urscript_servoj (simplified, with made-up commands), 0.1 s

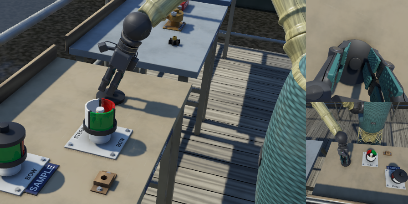R joints 147 37 25 121 100 41 59, 702 -246 47, 35 2 -94, 6 -100 0, 36. Torso joints 493. Camera 272 935 722, 20 -84 -50, -96 -27 8
servoj([2.5711, 0.6527, 0.4327, 2.1162, 1.7411, 0.7214, 1.0358])
rq_move(172)
set_torso([0.493])

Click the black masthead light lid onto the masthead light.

servoj([2.5691, 0.6513, 0.4283, 2.1183, 1.7328, 0.7147, 1.0420])
